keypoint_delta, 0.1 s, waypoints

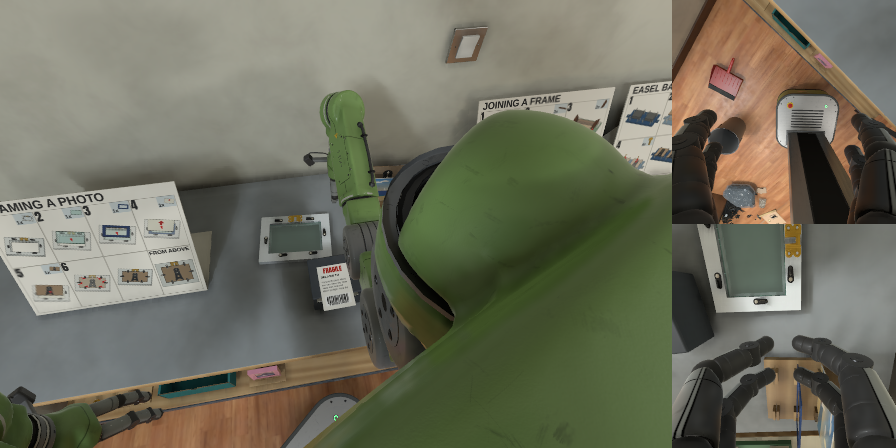R 13 671 571, 0 100 -6, -6 5 100, 17, tips 18 -17 146, 18 16 146, -18 17 146, -18 -17 146. L -352 598 5, 0 100 0, 67 0 75, 126, tips 18 74 147, 18 -74 147, -18 -74 147, -18 74 147. Base. Head -48 55. Camera 804, 0 82 57, 100 0 0

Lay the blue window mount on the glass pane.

R576490511500500502500498512t500499501i500502501m500501501r500499501 L500500500500500501500500501 B500500500 E501500
